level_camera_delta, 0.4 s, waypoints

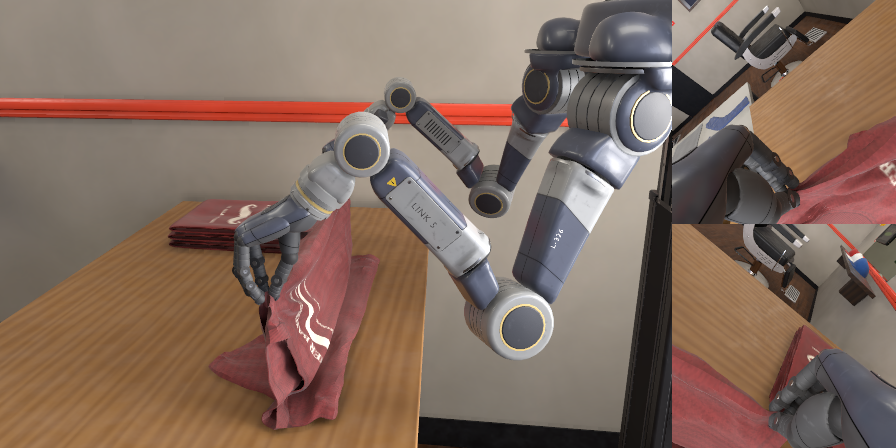R 2 330 1431, -8 100 1, -99 -8 15, 0, tips 16 38 125, 21 51 126, 3 48 125, -13 47 122, -27 48 109. L -94 330 835, -7 100 1, 98 7 -16, 0, tips 15 -36 125, 22 -50 126, 4 -51 126, -13 -48 122, -28 -49 109. Base. Camera 1309, 0 28 96, 100 0 0

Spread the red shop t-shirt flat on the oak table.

R474529504500500498500t504537480i497478489m502492495r500500500l500500500 L475530504499500498500t505461480i496522489m500512493r500500500l500500500 B500500500
